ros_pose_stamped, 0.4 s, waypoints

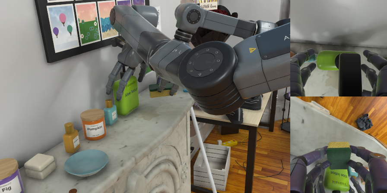R 683 -78 96, 30 19 -93, -53 85 0, 47, tips 22 -32 176, 22 34 176, -22 33 177, -22 -33 176. L 814 -8 113, 44 -12 -89, 1 -99 14, 131, tips 22 76 176, 22 -74 176, -22 -75 176, -22 75 176. Camera 251 774 417, 49 -80 -35, -86 -50 -7
right_pose: {position: {x: 0.6835, y: -0.0777, z: 0.0961}, orientation: {x: -0.269, y: 0.946, z: 0.049, w: 0.175}}
right_gripper: {position: 0.0470}
right_thumb: {thumb_x: 0.0221, thumb_y: -0.0322, thumb_z: 0.1765}
right_index: {index_x: 0.0221, index_y: 0.0340, index_z: 0.1765}
right_middle: {middle_x: -0.0221, middle_y: 0.0333, middle_z: 0.1765}
right_ring: {ring_x: -0.0221, ring_y: -0.0328, ring_z: 0.1763}
left_pose: {position: {x: 0.8141, y: -0.0080, z: 0.1132}, orientation: {x: 0.972, y: 0.020, z: 0.224, w: 0.066}}
left_gripper: {position: 0.1313}
left_thumb: {thumb_x: 0.0221, thumb_y: 0.0761, thumb_z: 0.1764}
left_index: {index_x: 0.0221, index_y: -0.0744, index_z: 0.1763}
left_middle: {middle_x: -0.0221, middle_y: -0.0753, middle_z: 0.1761}
left_ring: {ring_x: -0.0221, ring_y: 0.0748, ring_z: 0.1760}

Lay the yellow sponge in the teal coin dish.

right_pose: {position: {x: 0.6827, y: -0.0786, z: 0.0960}, orientation: {x: -0.269, y: 0.946, z: 0.049, w: 0.175}}
right_gripper: {position: 0.0308}
right_thumb: {thumb_x: 0.0221, thumb_y: -0.0283, thumb_z: 0.1760}
right_index: {index_x: 0.0221, index_y: 0.0280, index_z: 0.1751}
right_middle: {middle_x: -0.0221, middle_y: 0.0295, middle_z: 0.1759}
right_ring: {ring_x: -0.0221, ring_y: -0.0288, ring_z: 0.1761}
left_pose: {position: {x: 0.8142, y: -0.0084, z: 0.1142}, orientation: {x: 0.972, y: 0.020, z: 0.224, w: 0.066}}
left_gripper: {position: 0.1322}
left_thumb: {thumb_x: 0.0221, thumb_y: 0.0759, thumb_z: 0.1764}
left_index: {index_x: 0.0221, index_y: -0.0752, index_z: 0.1762}
left_middle: {middle_x: -0.0221, middle_y: -0.0760, middle_z: 0.1760}
left_ring: {ring_x: -0.0221, ring_y: 0.0753, ring_z: 0.1759}
